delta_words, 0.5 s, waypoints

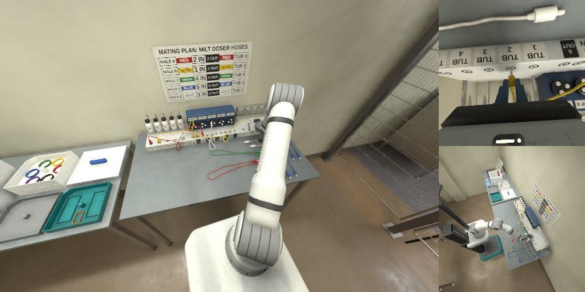R 228 657 815, -18 57 80, -97 1 -22, 13. Base. Head -17 47. Camera 747, 0 73 68, 100 0 0

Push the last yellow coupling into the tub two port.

R down 5 close 13 B500500500 E500499
